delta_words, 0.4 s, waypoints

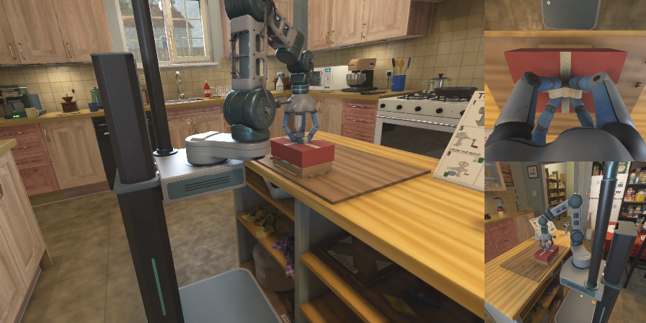R 200 236 930, 1 100 0, 34 0 94, 28, tips 0 -23 156, 23 0 156, 0 24 157, -24 0 157. Base. Camera 365, -2 32 95, 100 6 0

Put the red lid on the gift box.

R down 10 tipleft 1 close 2t500499500i501500500m500501500r499500500 B500500500
